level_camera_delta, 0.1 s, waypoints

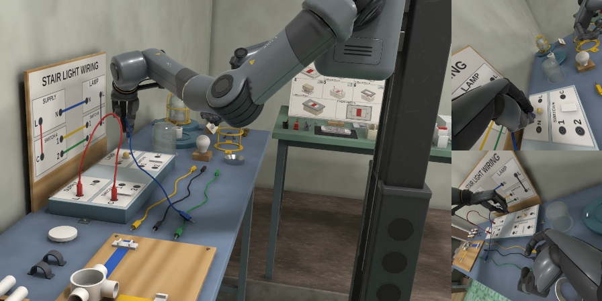R 8 364 1492, 19 39 -90, -89 46 2, 12, tips 18 27 108, 26 66 110, 6 44 75, -13 40 66. L -242 368 1344, -1 99 11, 32 10 -94, 0, tips 17 -37 124, 24 -56 125, 6 -53 125, -14 -43 57. Base. Camera 1366, 2 30 95, 100 -6 0

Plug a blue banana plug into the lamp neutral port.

R500501499500500500501t500499500i500500500m500500499r500500499 L473530499492498501499t502481493i499511496m500510495r500500500 B500500500
